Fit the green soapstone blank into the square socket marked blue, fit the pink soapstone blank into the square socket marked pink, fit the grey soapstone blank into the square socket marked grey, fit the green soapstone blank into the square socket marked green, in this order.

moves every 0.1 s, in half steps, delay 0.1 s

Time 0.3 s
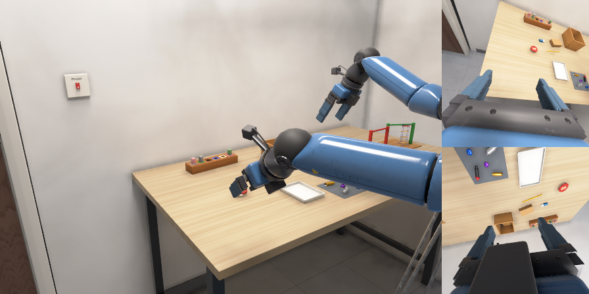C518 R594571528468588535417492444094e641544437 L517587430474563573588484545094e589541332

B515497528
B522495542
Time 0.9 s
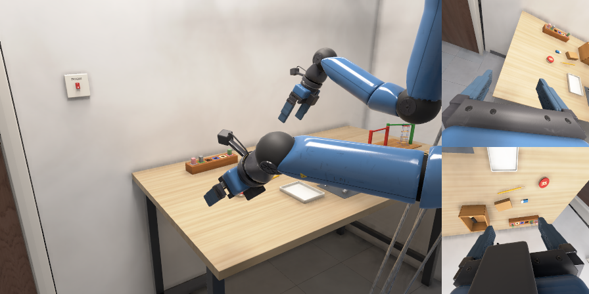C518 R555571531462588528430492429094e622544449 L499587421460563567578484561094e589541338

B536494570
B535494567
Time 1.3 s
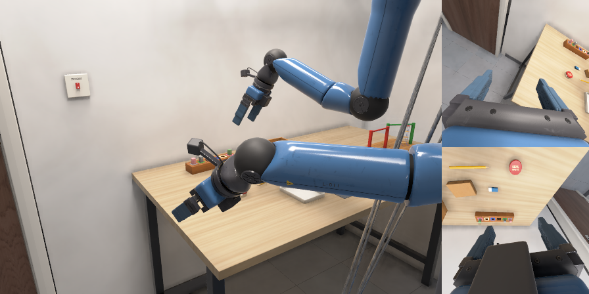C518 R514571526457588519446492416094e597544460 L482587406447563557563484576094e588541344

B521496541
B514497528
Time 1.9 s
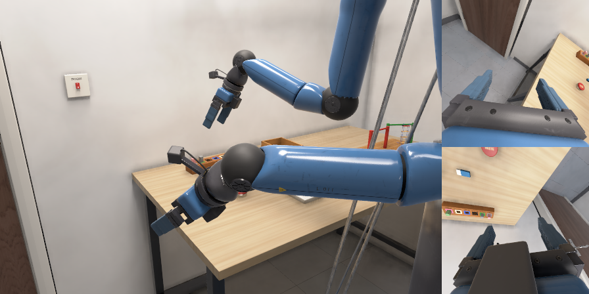C518 R493571519455588514456492410094e579544464 L474587397441563551554484582094e586541348

hold
hold
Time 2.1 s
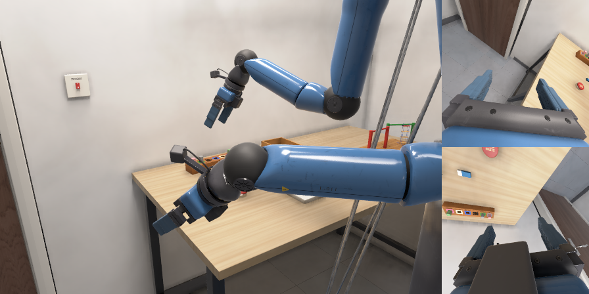C518 R493571519455588514456492410094e579544464 L475587397441563551554484582094e586541348

hold
hold
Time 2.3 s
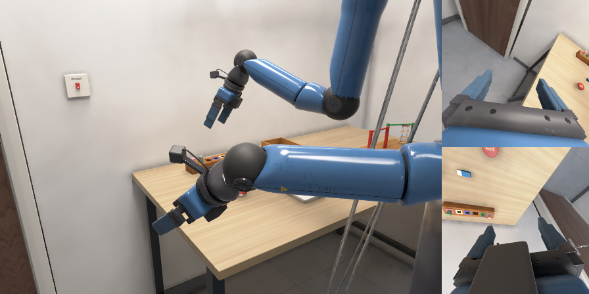C518 R493571520455588514456492410094e579544464 L474587397441563551554484582094e586541348

hold
R507496521508488497460 L502492500
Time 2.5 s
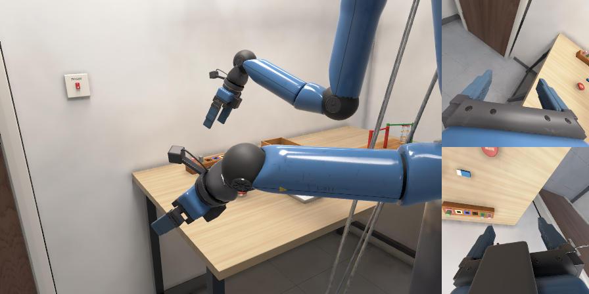C518 R493571520455588514456492410094e579544464 L474587397441563551554484582094e586541348

R509492549515472492460 L500486500500500502500
R511490577524456487460 L496480501
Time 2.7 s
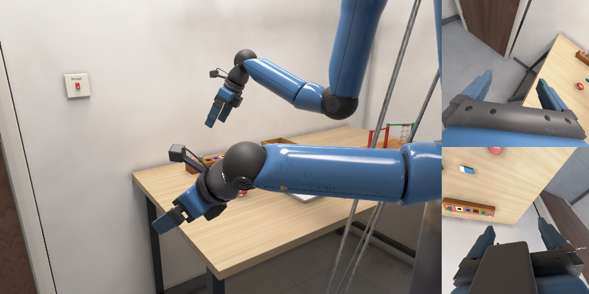C518 R494570523456588515462497407094e579544465 L475586397441563551554484582094e586541348

R514488597532444481460 L494474503500500502500
R516488603533438479460 L494472503501500504500
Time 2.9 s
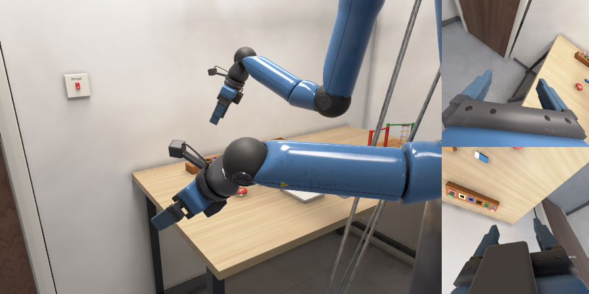C518 R495569532458589516480508402068e575543469 L474584397441562551555484582094e586541348

R518488600531436477466 L496472503501500504500
R517488595531436477500 L496472501501500504500
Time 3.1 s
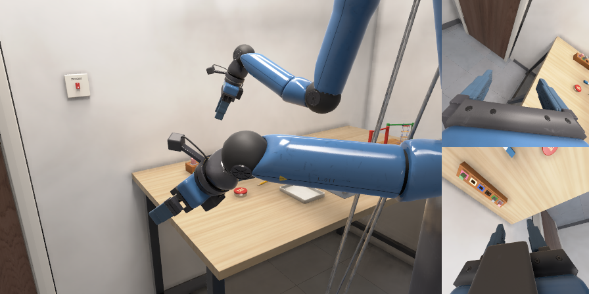C518 R497568544461591517505521402041e571542475 L473581397440561551555485582094e587541348

R517488591531436477500 L496470501501500504500
R516490589529434478500 L496470501503500504500
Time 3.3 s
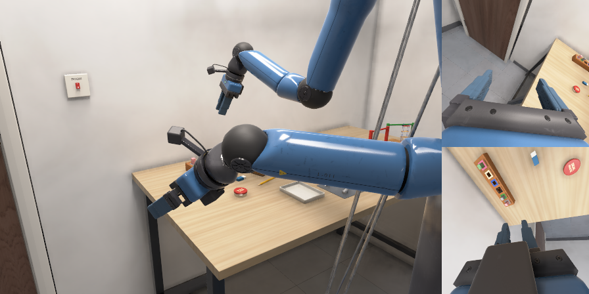C518 R499567554465592519531530410027e567539482 L473578397439560551555486582094e587541348

R516492585527434476500 L496472501
R513492581525434476500 L496472501501500504500
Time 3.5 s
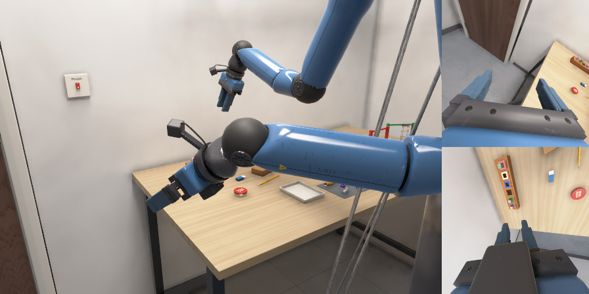C518 R501566564468593520555535424027e564537489 L473575397438559552555486582094e587541348

R513494577523432477500 L496470501
R514494573521432475500 L496472501501500504500
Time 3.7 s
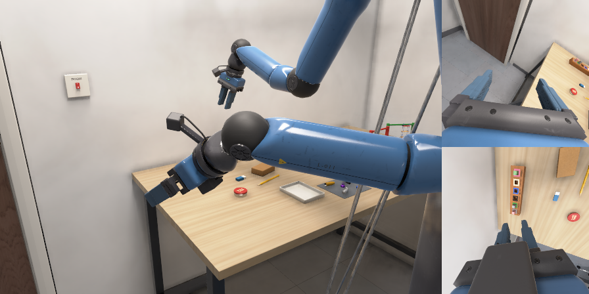C518 R502565573471594520575535444027e562533495 L472571398437558552555486582094e587541348

R514494569521432475500 L496472501
R513496567519432475500 L496470501501500504500
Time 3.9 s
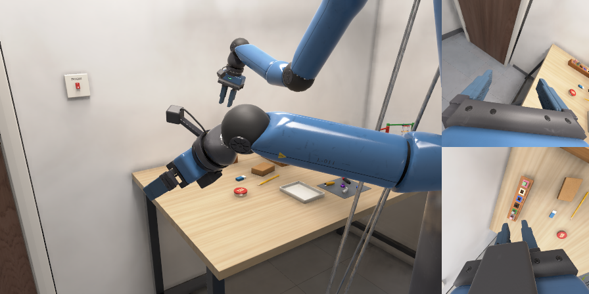C518 R504565581475595520590531468027e560530501 L472568398437557552556487582094e587541348

R511500561517432475500 L496470501
R510500557517430477500 L496472501501500504500
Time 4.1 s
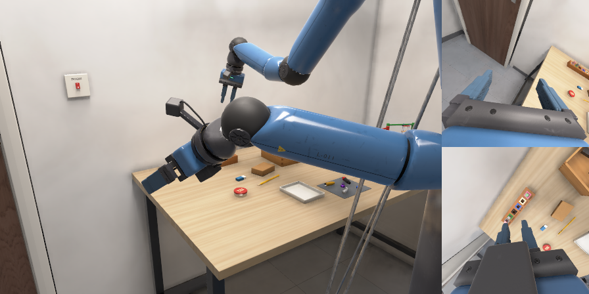C518 R505565588479596521597523494027e558526507 L471565398436556552556488582094e586541348

R511500553515432478500 L496472501
R510500545511440478500 L498474500502500502500
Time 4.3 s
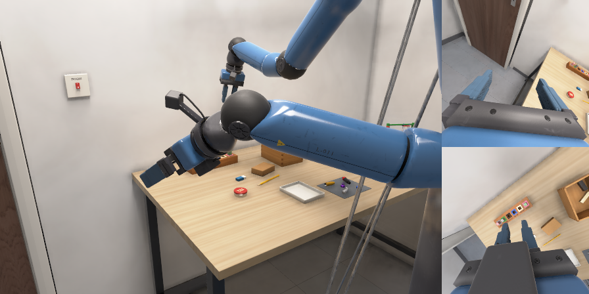C518 R506565594481596521597514521027e556522511 L471562398435556552556488582094e586541348

R507500535508448483500 L498478500502500502500
R505500523506464487500 L498486500500500502500
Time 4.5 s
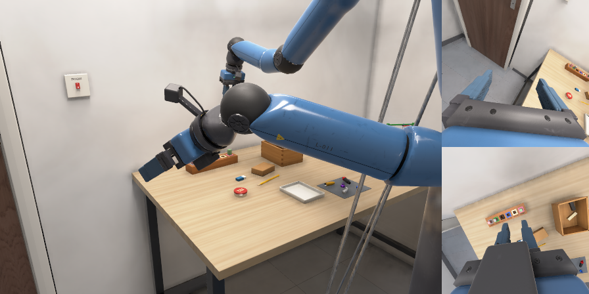C518 R507565599485597521590506542027e555517516 L471559398435555553556488582094e586541348

R504500514505478491500 L498492500
L500496500
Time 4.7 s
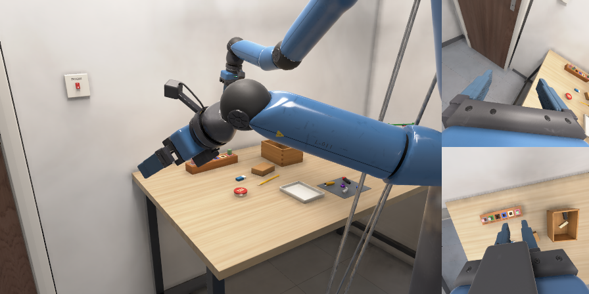C518 R508565601486597521585501553027e554515518 L470558398434554552556488582094e585541348

R500498502500498500500
hold
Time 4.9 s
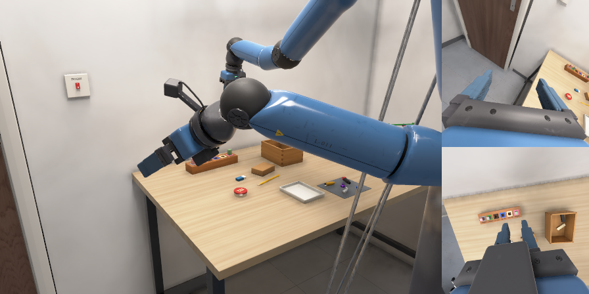C518 R508565601487597521584500555027e554514519 L470558398434554553556488582094e585541348

hold
hold
R500506500e500506500 L500506500e502506500
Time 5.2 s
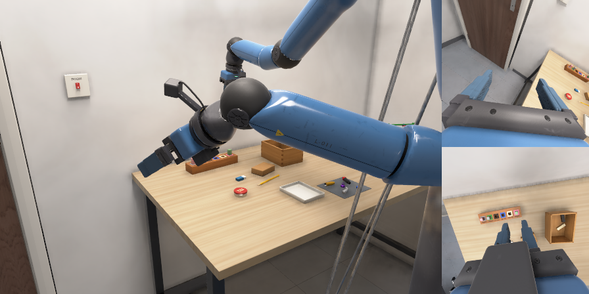C518 R508565601486597520583500555027e554514519 L470558398434554553556488582094e585541348

R500516498e500518500 L500516500e500516500
R500528498e500530500 L500528500e500530500
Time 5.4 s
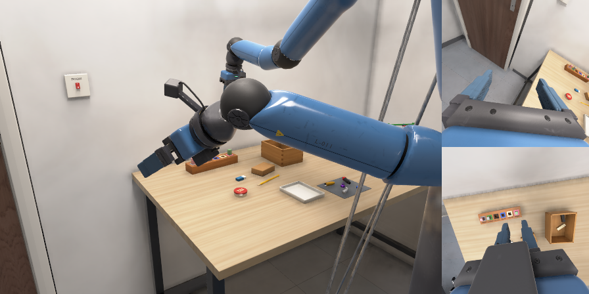C518 R508566602486597520584500555027e554514519 L470558398434554552556488582094e585541348

R500538500e500538500 L500538500e502538500
R500546500e500540500 L500546500e502540500
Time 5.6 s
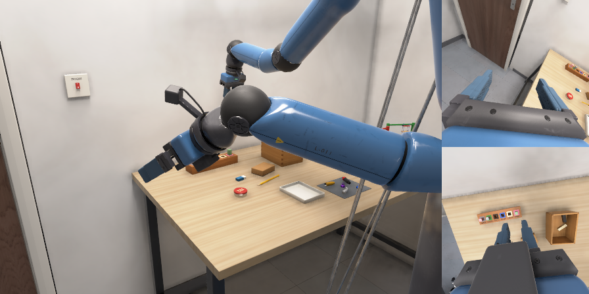C518 R508569601486597520584500555027e554517519 L470561398434554553556488582094e585544348

R500548500e500540500 L500548500e502538500
R500544500e500540500 L500544500e502538500
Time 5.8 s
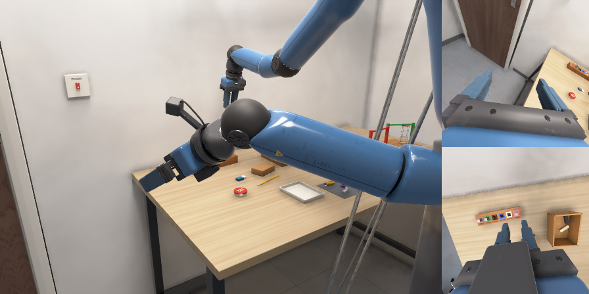C518 R508574601486597520584500555027e554522519 L470567398434554552556488582094e585549348

R500540500e500540500 L500540500e502540500
R500538500e500540500 L500540500e502540500
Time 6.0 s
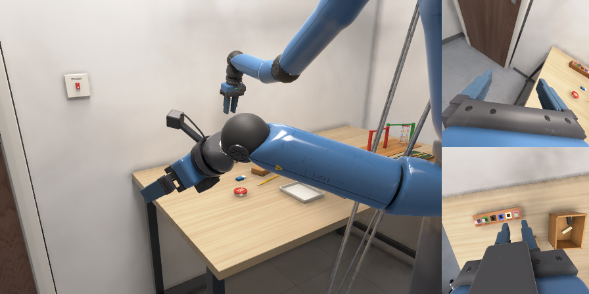C518 R508579601486597520584500555027e554526519 L470572398434554552556488582094e585553348

R500536500e500540500 L500536500e500540500
R500538500e500540500 L500536500e502540500
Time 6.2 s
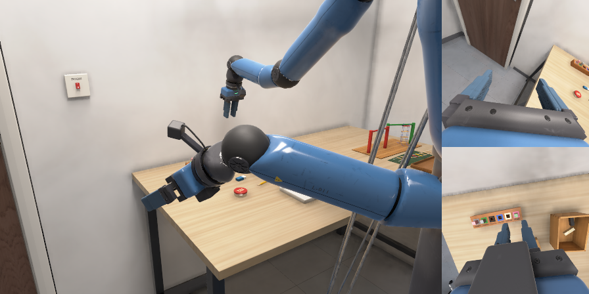C518 R508584601486597520584500555027e554530519 L470576398434554552556488582094e585558348

R500540500e500540500 L500540500e502540500
R500538500e500540500 L500540500e502540500
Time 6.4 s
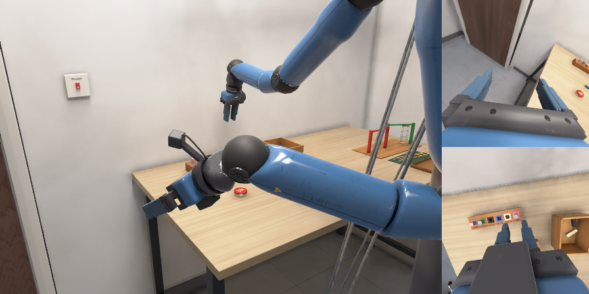C518 R508588601486597521584500555027e554535519 L470580398434554553556488582094e585562348

R500536500e500540500 L500538498e502540500
R500538500e500540500 L500538498e502540500
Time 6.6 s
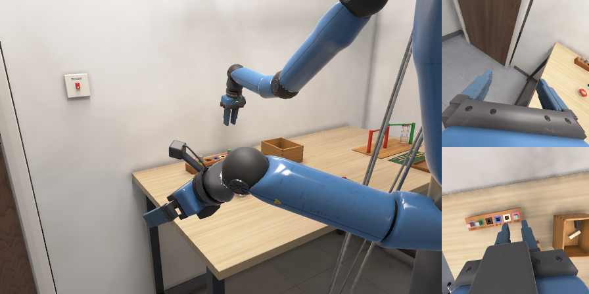C518 R508593601486597520584500555027e554539519 L470585398434554553556488582094e585566348

R500540500e500540500 L500540500e502540500
R500540500e500540500 L500540500e502540500
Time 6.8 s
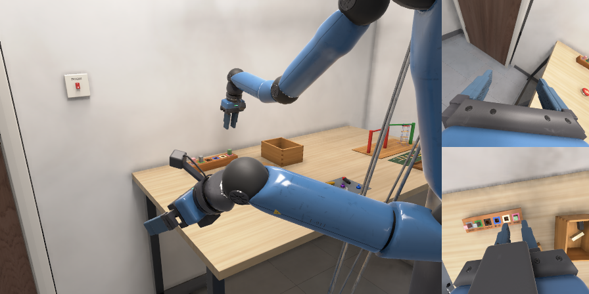C518 R508597601486597520584500555027e554544519 L470589398434554553556488582094e585571348

R500538500e500540500 L500538500e502540500
R500538500e500540500 L502538500e502540500
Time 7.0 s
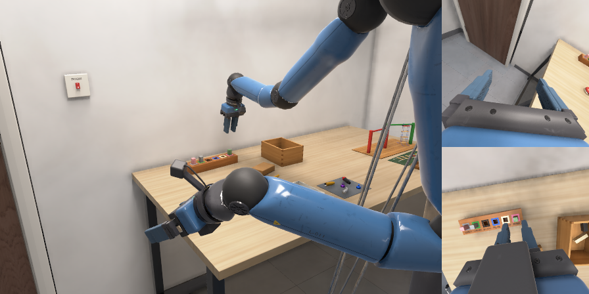C518 R508601601486597520584500555027e554548519 L470594398434554553556488582094e585575348

R500536500e500542500 L502536500e500540500
R500530500e500542500 L500530500e498542500
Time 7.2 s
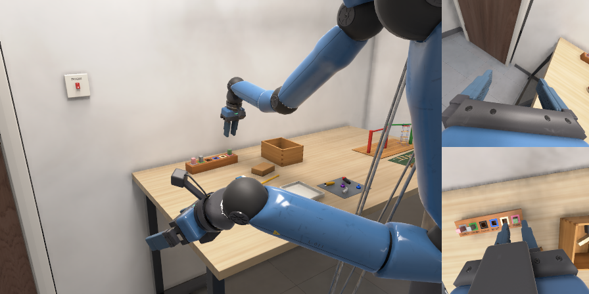C518 R508606601486597520584500555027e554552519 L470598398434554552556488582094e585580348

R502520500e500532500 L500518500e498532500
L500508500
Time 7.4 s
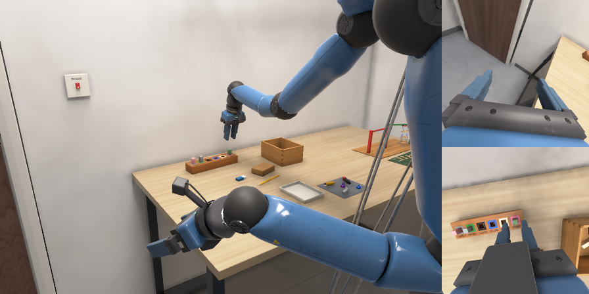C518 R508609602486597521584500555027e554557519 L470602398434554552556488582094e585584348

R500500500
hold
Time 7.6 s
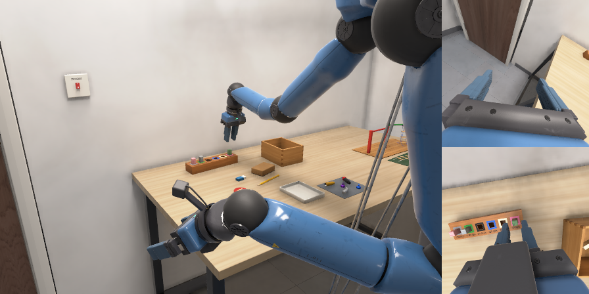C518 R508610602486597520584500555027e554559519 L470602398434554553556488582094e585586348

hold
R497514496500498500500
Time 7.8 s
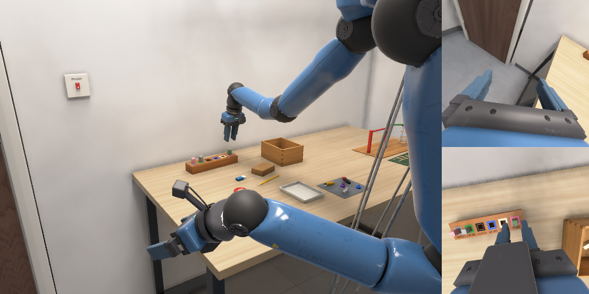C518 R508610602486597520584500555027e554559519 L470603398434554553556488582094e585586348

R495528497502498500500
R495540497
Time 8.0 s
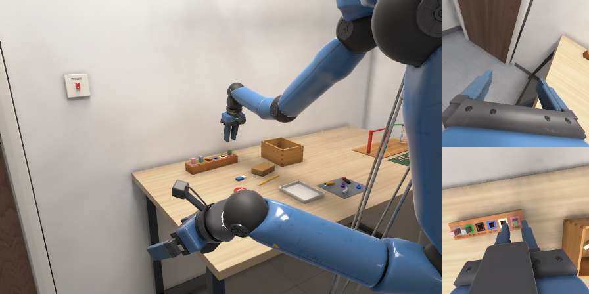C518 R508611601486597520583500555027e554559519 L470603398434554553556488582094e585586348

R498542498
R500544498
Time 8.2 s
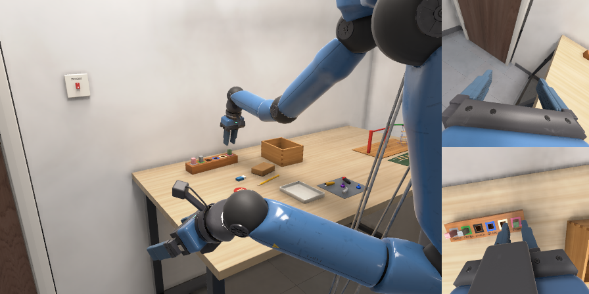C518 R507616601486597521583500556027e553559518 L470603398434554553556488582094e585586348

R500540500
R500532500
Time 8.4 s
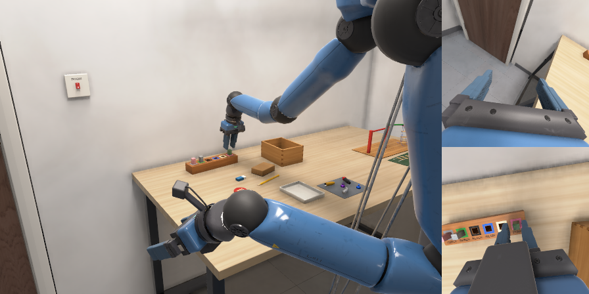C518 R507620601486597521583500556027e553559518 L470603398434554553556488582094e585586348

R500520500
R502510500
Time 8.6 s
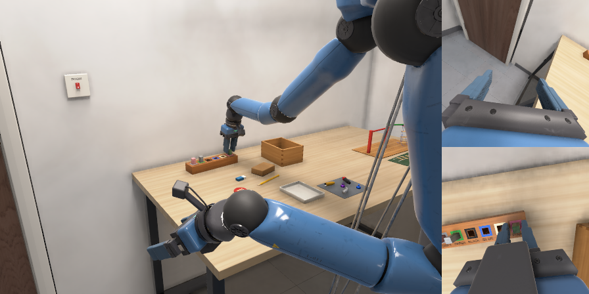C518 R507624601486597521583500556027e553559519 L470603398434554553556488582094e585586348

hold
hold
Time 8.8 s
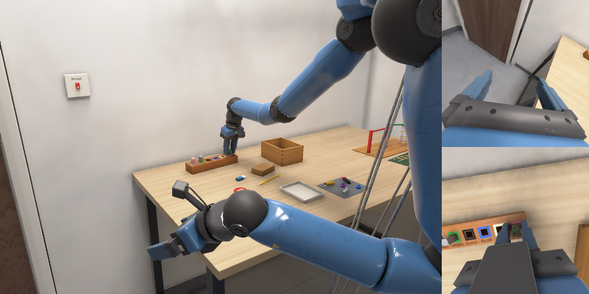C518 R507626601486597521583500556027e553559519 L470603398434554553556488582094e585586348

hold
R500500500500500500482
hold
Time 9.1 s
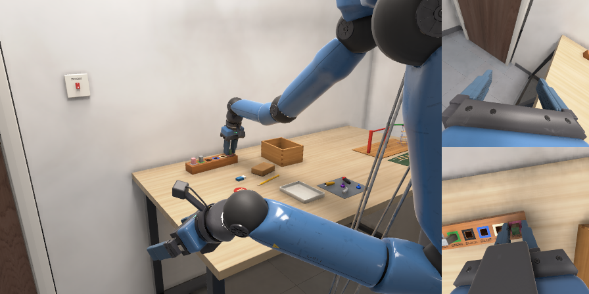C518 R507626601486597521583500556027e553559519 L470603398434554553556488582094e585586348

hold
hold
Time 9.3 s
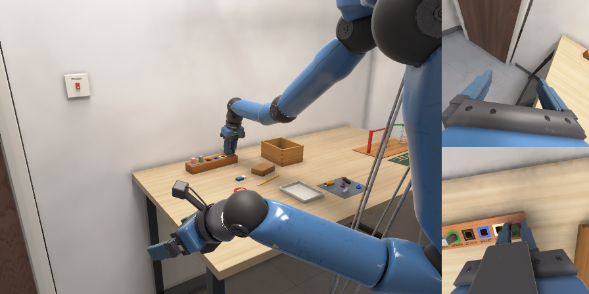C518 R507626601486597521583500556017e553559519 L470603398434554553556488582094e585586348

hold
hold
R500492500500500500494
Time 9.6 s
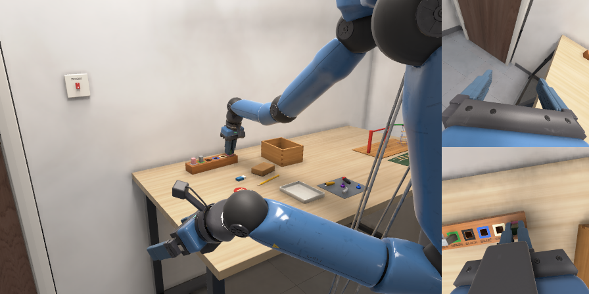C518 R507626601486597521583500556014e553559519 L470603398434554553556488582094e585586348

R500480500
R500468498
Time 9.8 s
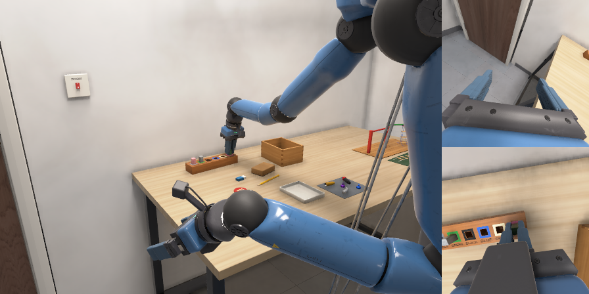C518 R507625601486597521583500556014e553559519 L470603398434554553556488582094e585586348

R500458498
R491458493502500500500
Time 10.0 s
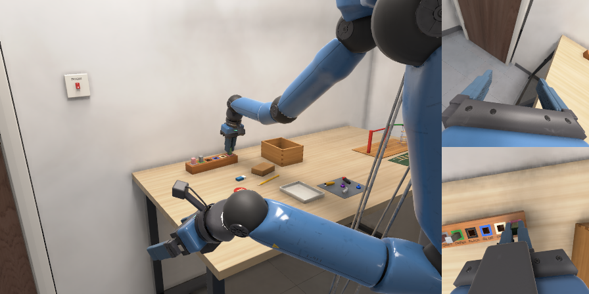C518 R507622601486597521583500556014e553559518 L470603398434554552556488582094e585586348

R478470485504500499500
R460484471508500499500
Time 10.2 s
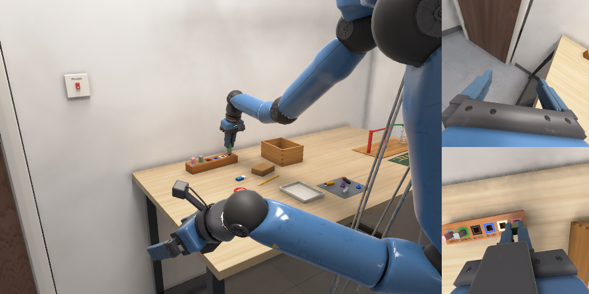C518 R506617600486597522583499556014e553560517 L470603398434554553556488582094e585586348

R442492458512500498500
R439500456514500496500
